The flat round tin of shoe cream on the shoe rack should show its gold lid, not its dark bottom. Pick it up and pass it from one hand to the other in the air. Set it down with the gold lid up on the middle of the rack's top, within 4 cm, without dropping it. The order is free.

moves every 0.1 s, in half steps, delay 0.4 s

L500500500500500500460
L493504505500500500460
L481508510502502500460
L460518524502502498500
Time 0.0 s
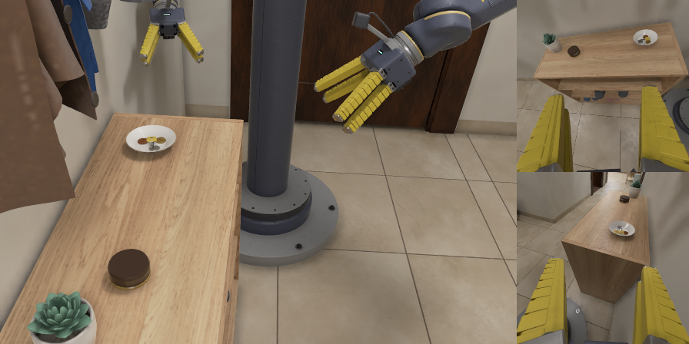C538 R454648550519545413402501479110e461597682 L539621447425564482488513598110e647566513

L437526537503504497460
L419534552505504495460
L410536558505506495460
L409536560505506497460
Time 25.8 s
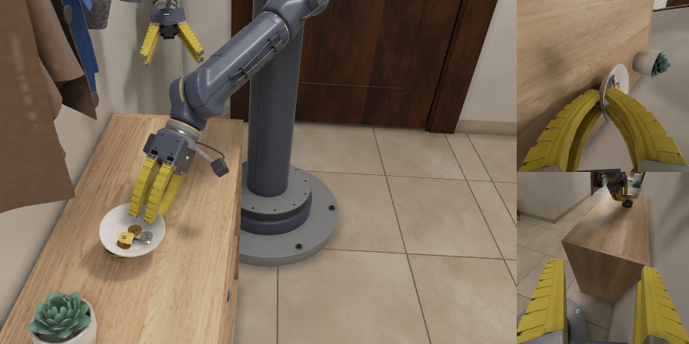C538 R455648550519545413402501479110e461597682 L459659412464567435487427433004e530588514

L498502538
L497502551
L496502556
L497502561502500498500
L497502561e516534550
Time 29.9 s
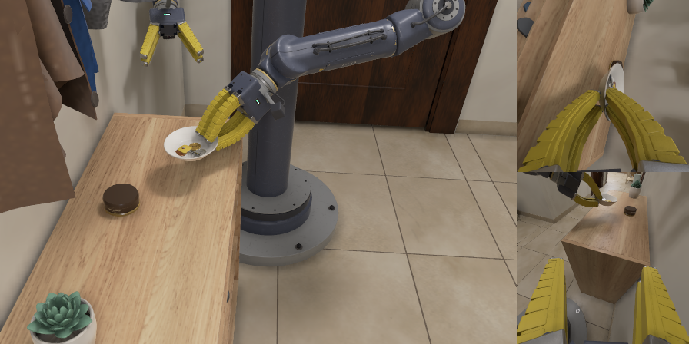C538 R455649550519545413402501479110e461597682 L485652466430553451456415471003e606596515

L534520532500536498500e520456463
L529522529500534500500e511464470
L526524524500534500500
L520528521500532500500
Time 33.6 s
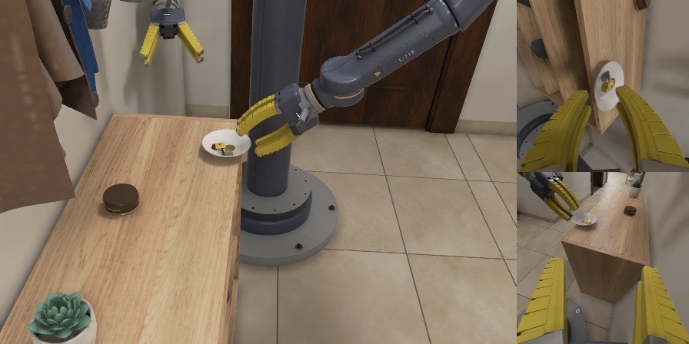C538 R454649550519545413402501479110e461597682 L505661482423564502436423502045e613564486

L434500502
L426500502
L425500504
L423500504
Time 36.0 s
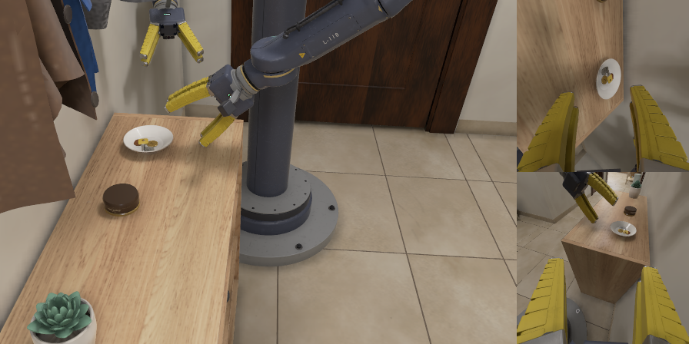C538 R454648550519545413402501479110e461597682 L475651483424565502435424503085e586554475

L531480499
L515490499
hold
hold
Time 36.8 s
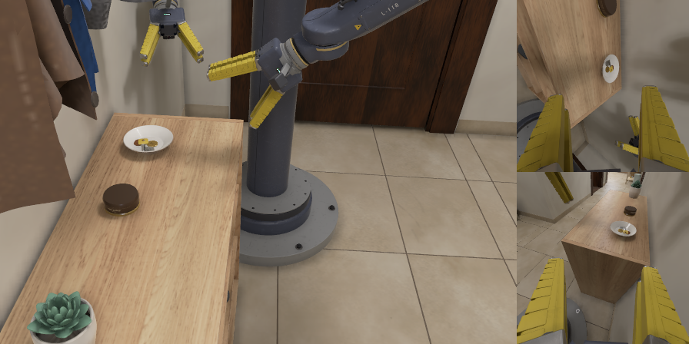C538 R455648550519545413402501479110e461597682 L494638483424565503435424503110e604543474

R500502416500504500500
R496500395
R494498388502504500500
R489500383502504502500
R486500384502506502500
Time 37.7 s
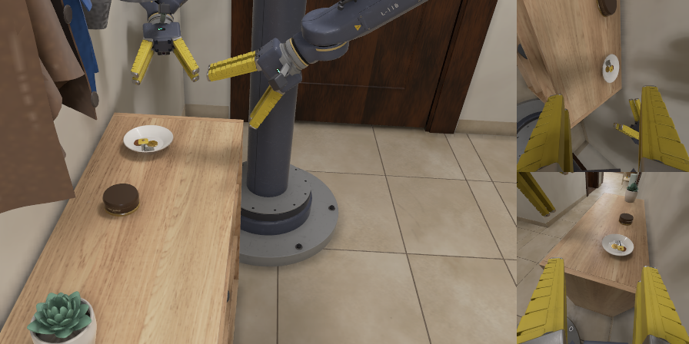C538 R453649518516545412402501483110e471614648 L494638483424565503435424503110e603543474

R480506385502504500500
R478508387502506500500
R479510387
R481512388500504502500
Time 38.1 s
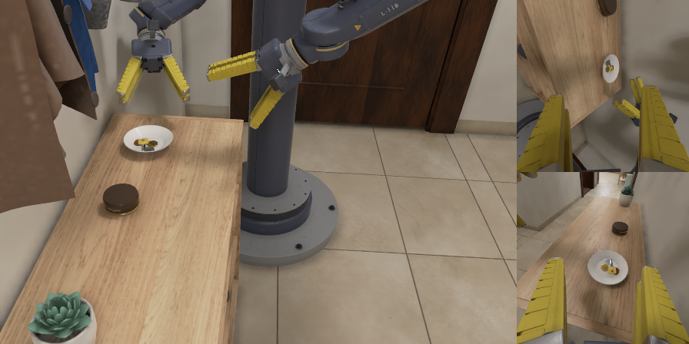C538 R450649493513545412401501486110e471619624 L494638483424565503435424503110e603543474

R483516392500506502500
R487518401
R491518418502506500500
R493516437
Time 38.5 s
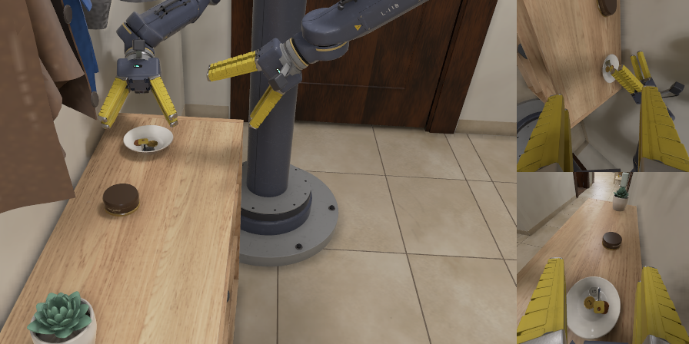C538 R445651466510545411401501489110e468618600 L494638483424565503435424503110e603543474

R498514461
R497508477500502502500
R498504489
hold
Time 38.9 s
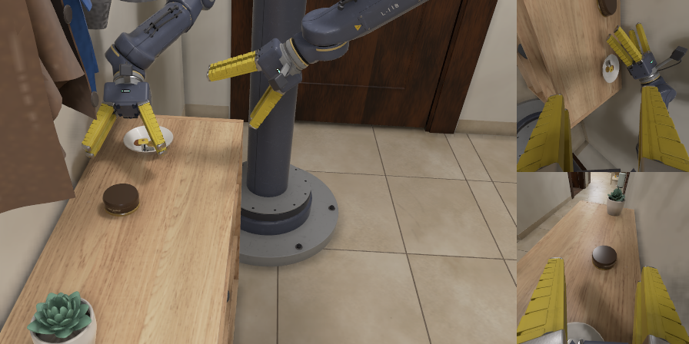C538 R443654450508545411400501492110e466613582 L494638483424565503435424503110e603543474

R500502500
hold
R500504498
R501510484
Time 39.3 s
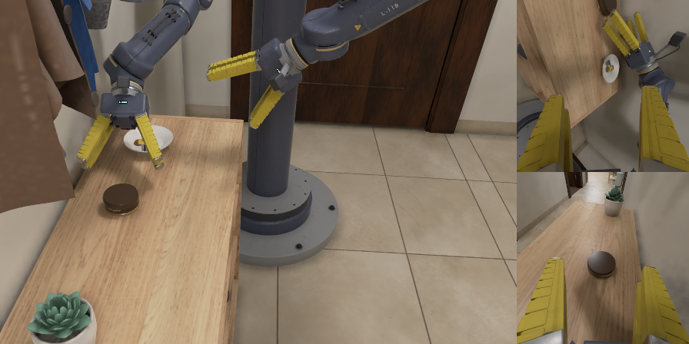C538 R443656445506545411400500493110e465612578 L494638483424565503435424503110e603543474

R503518466
R507524450
R506526446500500500488
R505524450
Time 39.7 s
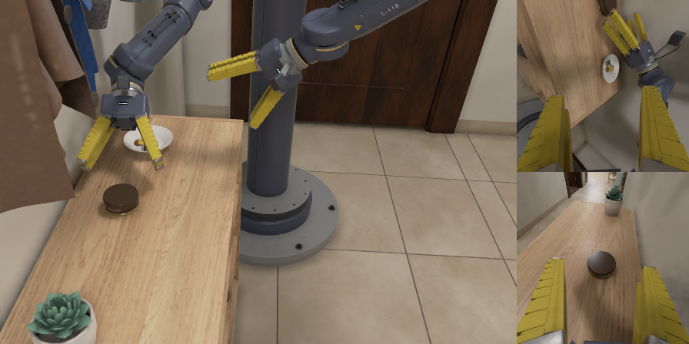C538 R443657443506545411400500493110e464612577 L494638483424565503435424503110e603543474

R502520462502500498472
R502516474
R499510484
hold
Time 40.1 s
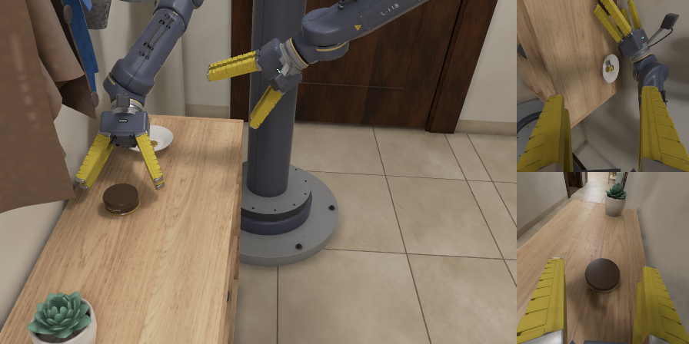C538 R444662433506545411400500493110e459606565 L494638483424565503435424503110e603543474

hold
hold
R500500498500502500469
hold
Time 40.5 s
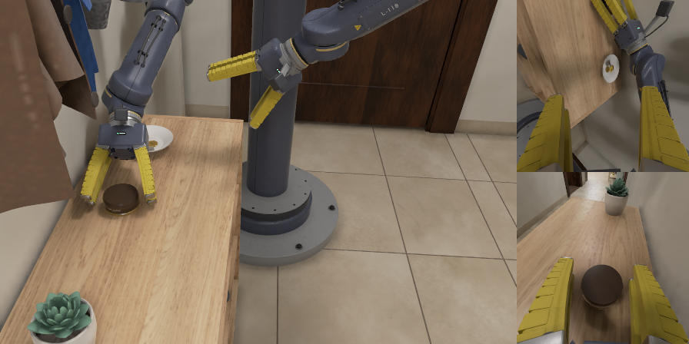C538 R444664430507546411400501493082e456603560 L494638483424565503435424503110e603543474

hold
hold
hold
hold
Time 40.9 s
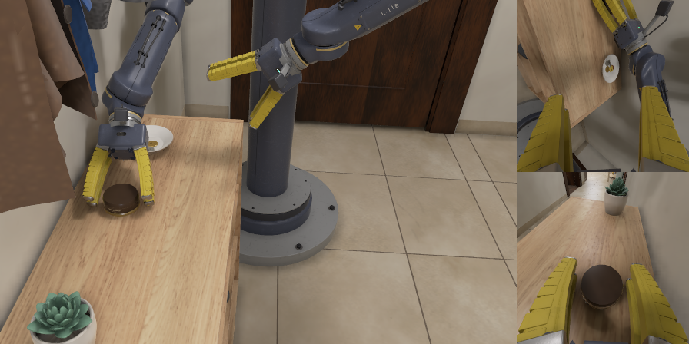C538 R444664429506546411400501494081e456603560 L494638483424565503435424503110e603543474

hold
hold
hold
hold
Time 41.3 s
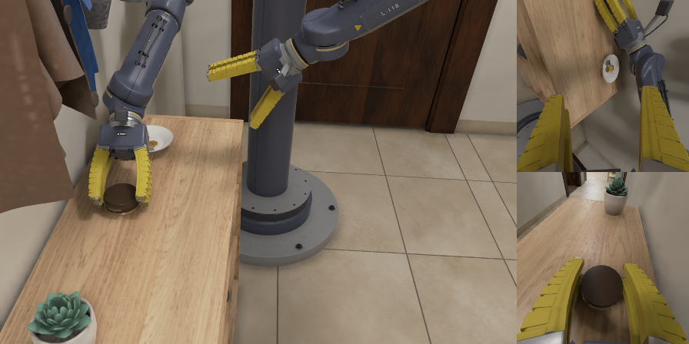C538 R444664429506546411400501494062e456603560 L494638483424565503435424503110e603543474

R500492500 L500500498500502500500
R502482502 L501500496
R501466513499498504500e518518529 L499502494498506502500
R500458527498496508500 L500502492496508501500
R500454547497494514500 L499502487494512501500
R505456562493490521500 L497500485491514502500
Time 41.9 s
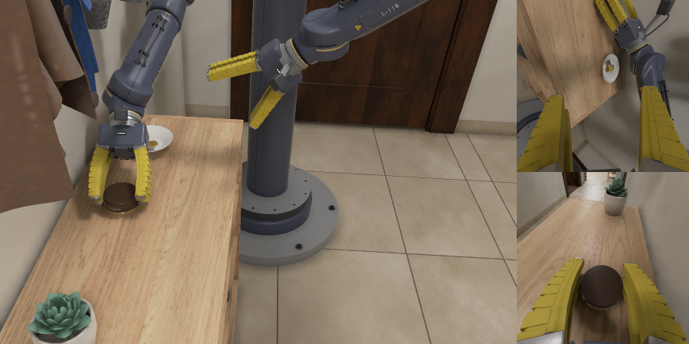C538 R444662430506546411400500493062e458603560 L494638482424565504436424504110e603543474

R508464575492488529500 L495502485491514502500
R511472580491486533500 L495500485491514502500
R515480581492486535500 L491498484491516502500
R519486582492486535500 L491496486491516502500
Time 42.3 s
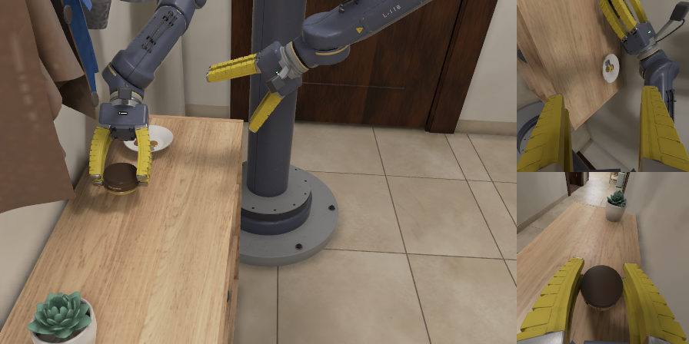C538 R445654438505545411401491489062e464610573 L493639480423564507437423512110e603543474

R523492581492486535500 L488494489493514503500
R528494580493486533500 L487492493493514503500
R532496579493486533500e490512594 L485492495491516502500
R536498577492486535500e493508590 L484490497491516504500
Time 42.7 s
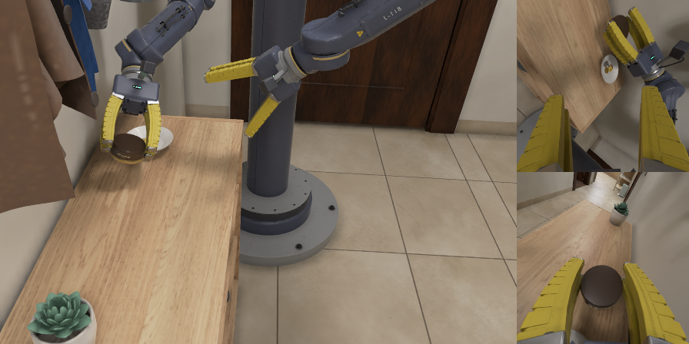C538 R447649455503542409408466481062e467616592 L492638477423563511440423523110e602543473

R541498574492486535500 L486490499493514505500
R547498567492488535500 L487492501493514503500
R549500558494488536500 L483490502491514502500
R548500545494488536500 L483490502491516504500
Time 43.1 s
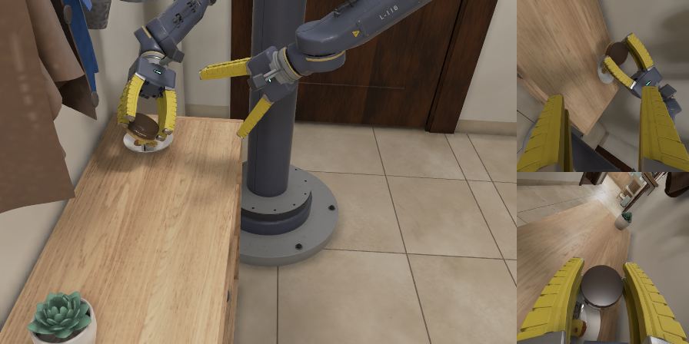C538 R453648472502538408421444475062e467619612 L489637476424562516445424534110e599543473

R542500532495490534500 L485490503493516505500
R536500524494490536500 L487492503493514505500
R526500514496490536500 L484492507493514505500
R517500508498488536500 L484492507493514505500
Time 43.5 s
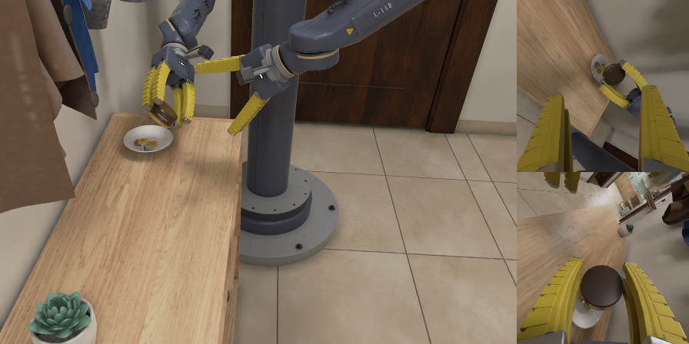C538 R463647484501534406441425472062e471618625 L486635476424562521451425544110e597543472

R508500502501486541500 L484492507493516505500
R502500502501482551500 L484492507491516504500
R500500500501476570500 L484494507491514504500
R500500500502470586500 L485494505493514505500
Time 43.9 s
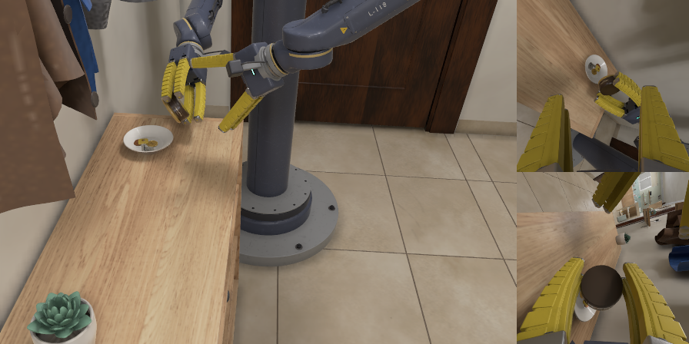C538 R469648488499531405468410470062e474618630 L482633477425560526459426554110e595544472

R500500500500468592500e445502498 L487496505493514505500
R498500500502468595500e442500496 L487496505493514505500
R500500500502468595500e442500494 L489498506493514505500
R500498500502468595500e441498491 L491498504495514505500
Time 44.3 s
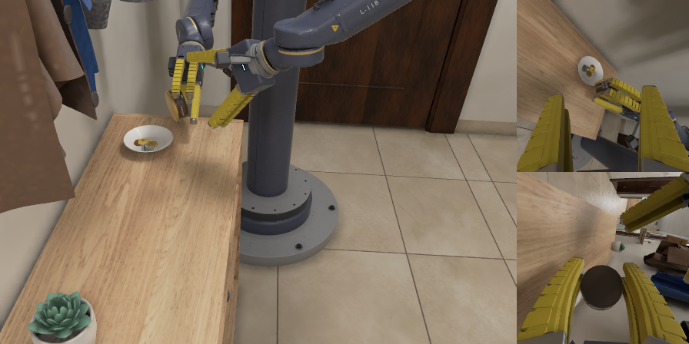C538 R469648488499532405515406468062e468618630 L480632478426560530467428561110e592545472

R500500500501470590500e441496489 L491500502495512503500
R498500500501472582500 L494500501495508503500
R498500500501478562500 L496500501498506502500
R500500500500486537500 L498502502498504502500
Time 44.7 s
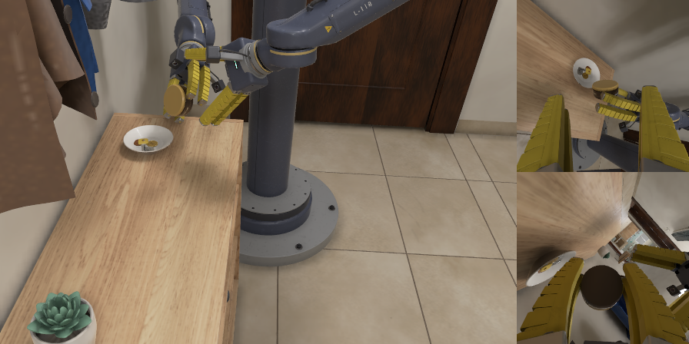C538 R469647488499532405582446481062e456618629 L477631480427559535477430568110e590546472

R502500500500494518500
R500500500 L500500500500500500500
hold
hold
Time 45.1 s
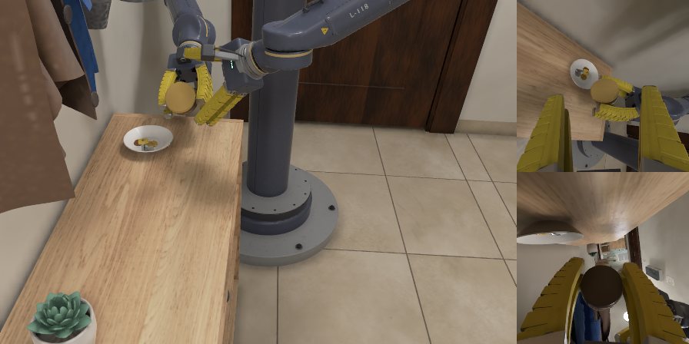C538 R469648488500532405598482494062e446617627 L476631480428559537481432571110e588547472

L488510510
L476522517
L462532524
L458534524500500502488
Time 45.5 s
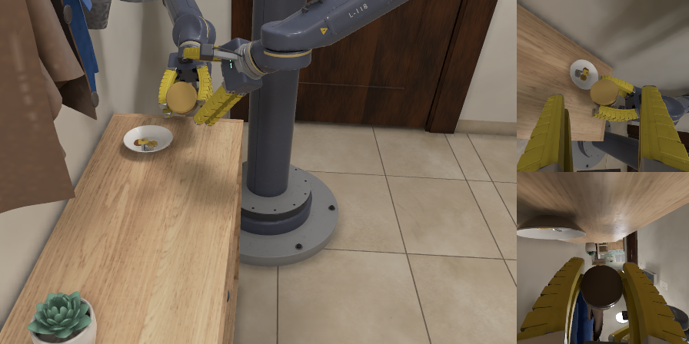C538 R469648488499532405598483494062e446617627 L476631480428559537480432570110e588547472

L458532524
L467526519500498502472
L477518513
L484512509
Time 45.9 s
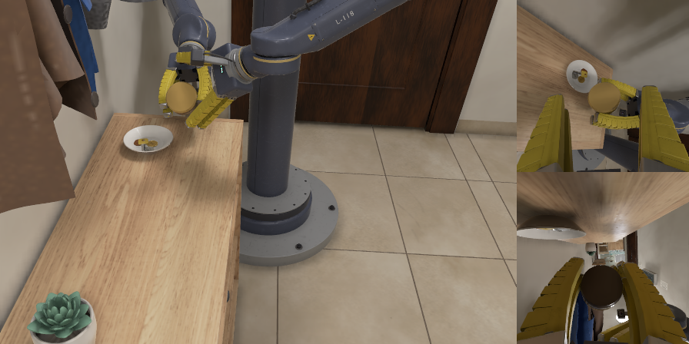C538 R469648488499532405598483493062e446617627 L469637484428558537481431570110e582553474

hold
hold
hold
L500500500500500500469
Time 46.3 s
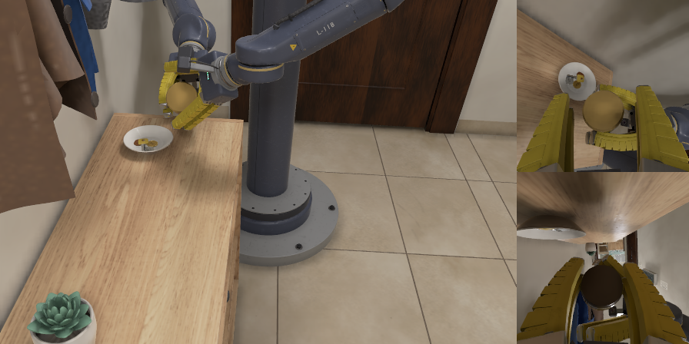C538 R469648488499532405598483493062e446617627 L464641487427558537481431570086e577557476

hold
hold
hold
hold
hold
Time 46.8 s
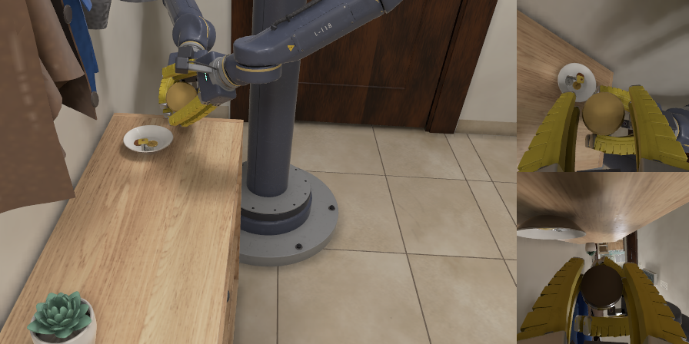C538 R469648488499532405598483493062e446617627 L463641487427558537481431570083e577557476

hold
hold
hold
hold
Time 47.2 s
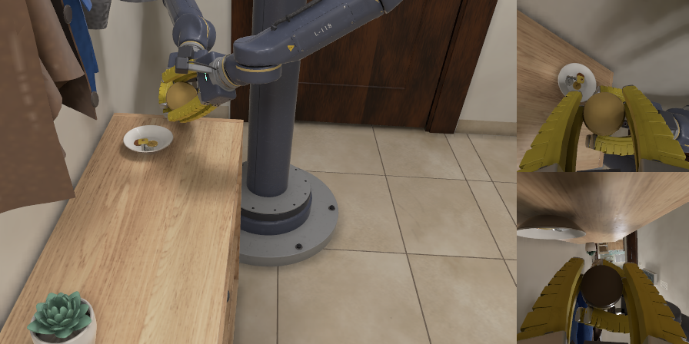C538 R469647488499532405598483494062e446617627 L463641487427558537481431570064e576557476

R500500500500500500517
hold
hold
hold
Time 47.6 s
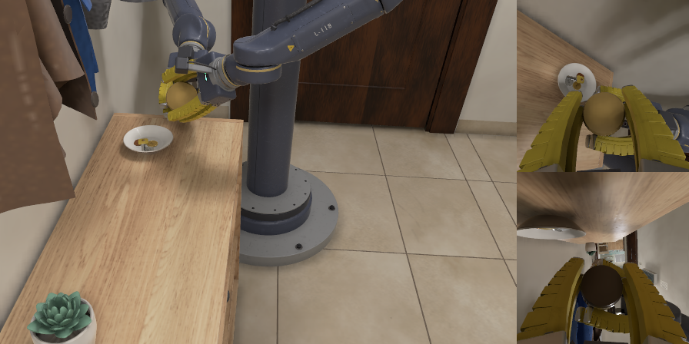C538 R469647488499532405598483493062e446617627 L463641487427558537481431570063e576557476

hold
hold
R501496515500500500528
R503486544
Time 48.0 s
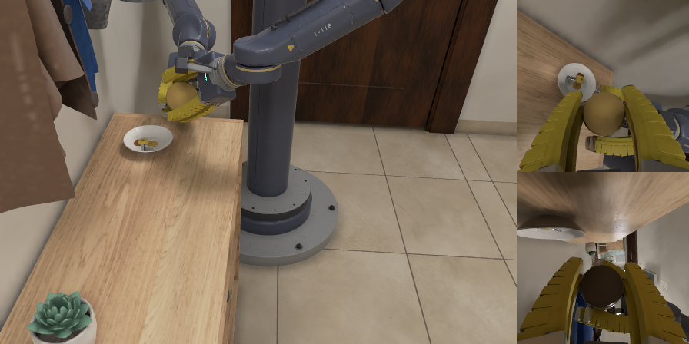C538 R469648488499532405598483493082e446617627 L463641487427558537481431570063e576557476

R505480573 L499500496498498500500
R509476592e497484589 L499500487495494503500
R513478593 L497500469489488506500
R514480587 L493500449482482508500
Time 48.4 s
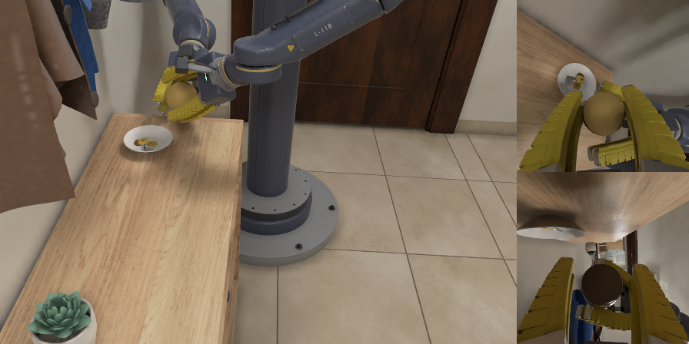C538 R469646492499532405598483493102e446617630 L463641487427558537481431570063e577557476

R513486570 L488500432477478509500
R511492554 L487502419474476509500
R508494537 L487504411472474506500
R506496522 L485506409472472504500
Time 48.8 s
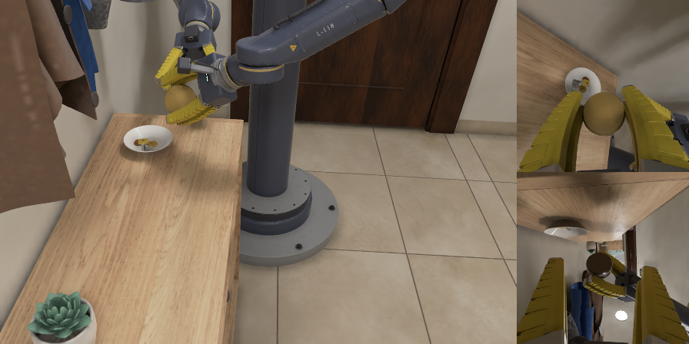C538 R471642511499532405598483493110e446613648 L463641481423558527478436574063e578558476

L485508409471472502500
R502500502 L487510409471474500500
L487514409472474496500
L485516411473472494500
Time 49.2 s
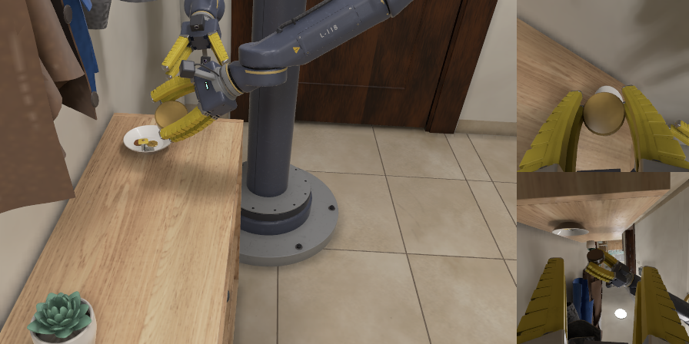C538 R473640519499532405598483494110e449610657 L460642463417556502467449580063e578560477

L485520411471472492500
L488526414472472490500
L489532418472472488500
L491538428474472486500
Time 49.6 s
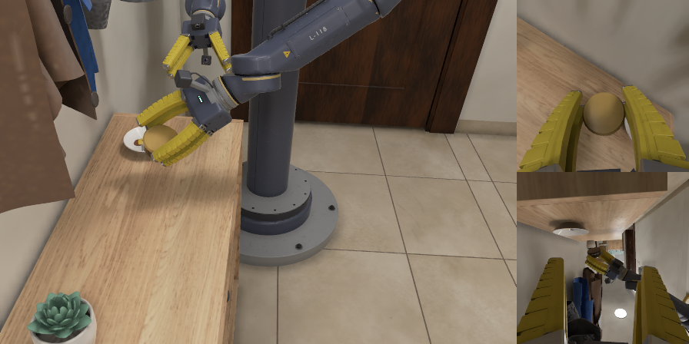C538 R473640520499532405598483493110e450610658 L457645445420556476452466581063e570558477

L492540443477474485500
L494540462479476485500e424526537
L496532479483480486500e445528535
L500524492490486490500e468526526
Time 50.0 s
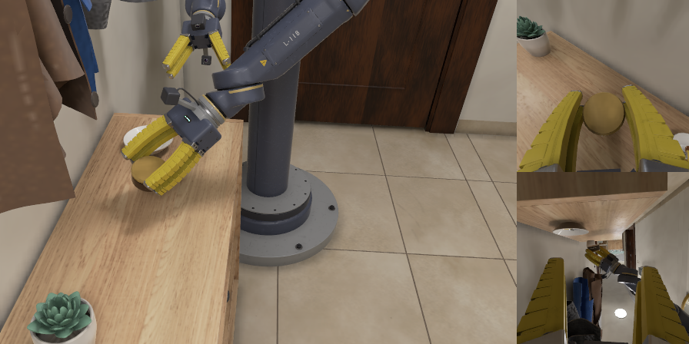C538 R473640520499532405598483493110e450610658 L455651428431555452436485575063e554559479

L501514496
hold
hold
hold
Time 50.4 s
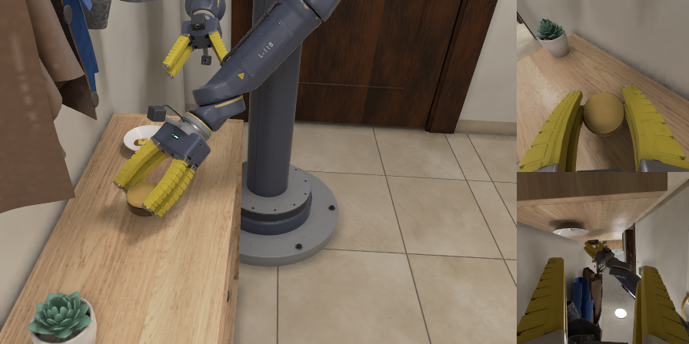C538 R473640520499532405598483493110e450610658 L455658423444554437425499566063e543565486

L498510500498500500500
L500522500
L499526504e496536528
L500522502e501534525
L500516502e498524518
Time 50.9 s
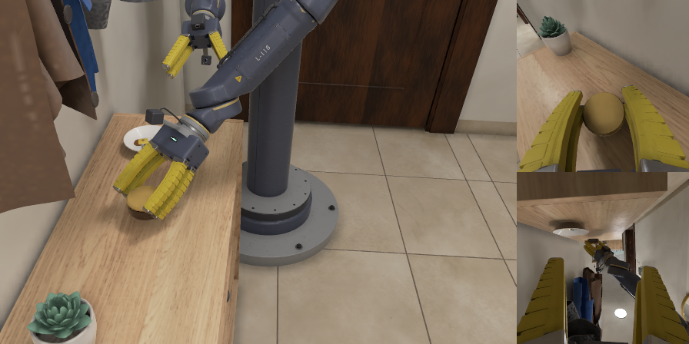C538 R473640520499532405598483493110e450610658 L454659423444554437425500566063e542566487

L500510500e498512510
Le499504504
hold
hold
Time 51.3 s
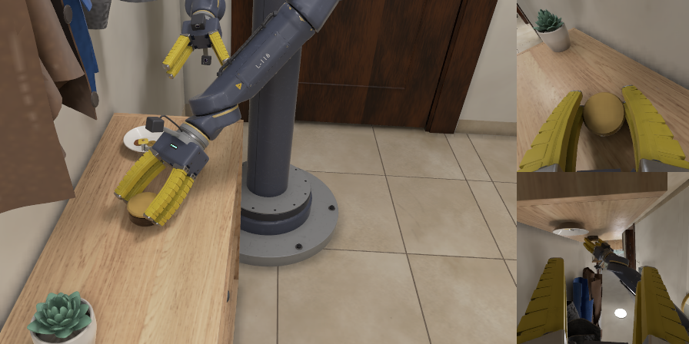C538 R473640520499532405598483493110e450610658 L454664423444554437425500566063e541573492

L502502500500500502517
hold
hold
hold
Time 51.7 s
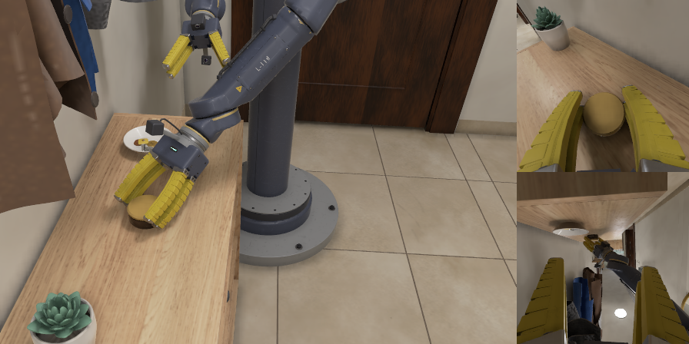C538 R473640520499532405598483493110e450610658 L454664423444554436425500566063e540573493

hold
hold
L505494507500500500528
L513482517
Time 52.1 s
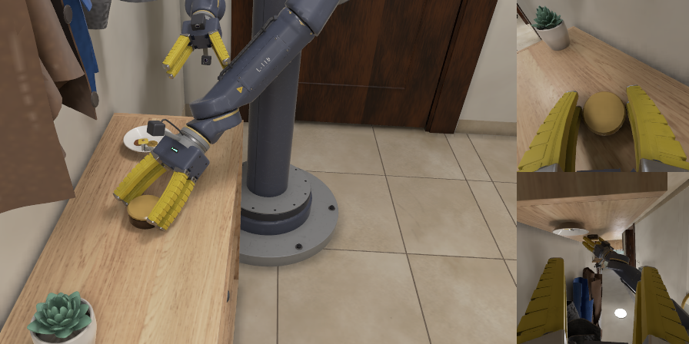C538 R473640520499532405598483493110e450610658 L454665423444553436425500566082e541574493

L527466528
L538452541e566440439
L548442553e582444442
L551432558e588448452
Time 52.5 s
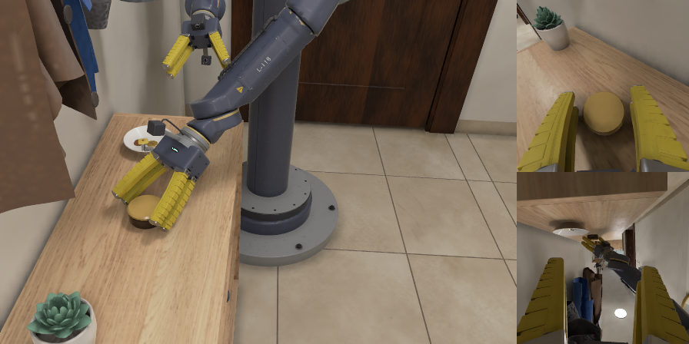C538 R473640520499532405598483493110e450610658 L455664424444553436425500566096e544571490

L549430556e578450460
L536442541
L523462527
L512484513
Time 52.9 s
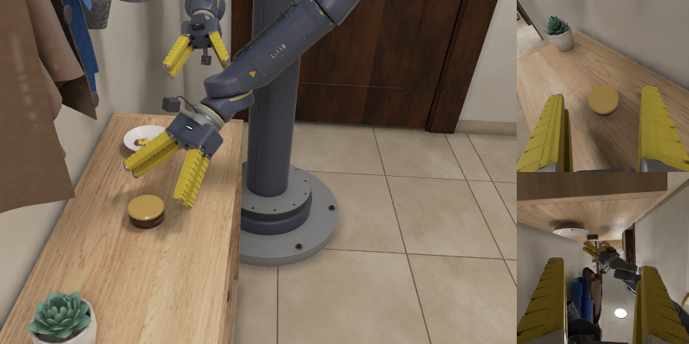C538 R473640520499532405598483494110e450610658 L463654433444553436425500566110e560561479

hold
hold
hold
hold
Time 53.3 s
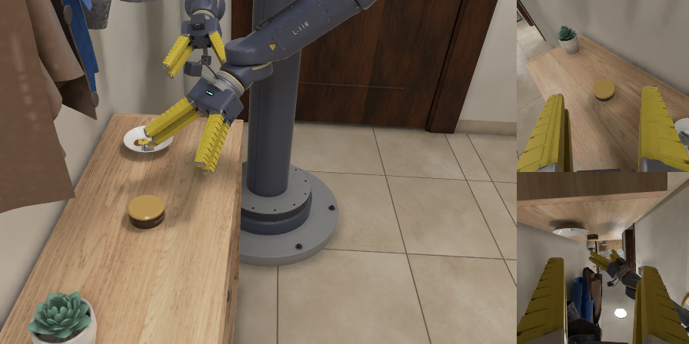C538 R473640520499532405598483494110e450610658 L470643441444553436425500566110e568554475

hold
hold
hold
hold
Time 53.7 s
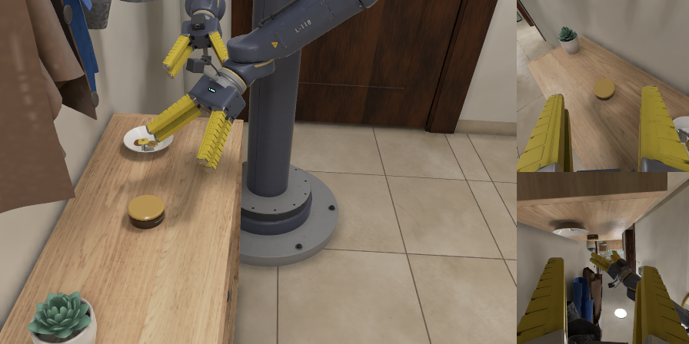C538 R473640520499532405598483493110e450610658 L471643441444553436425500566110e568554475

hold
hold
hold
hold
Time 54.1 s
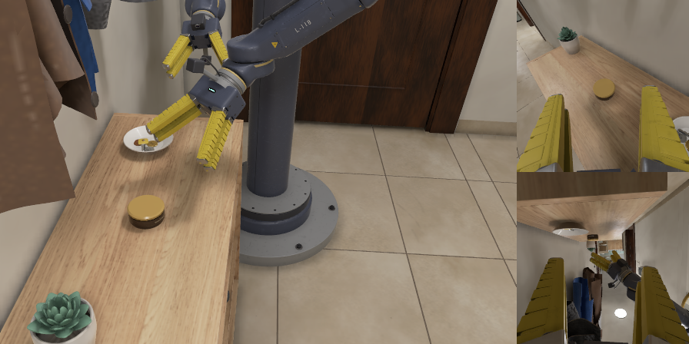C538 R473640520499532405598483493110e450610658 L471643441444553436425500566110e568554475

done
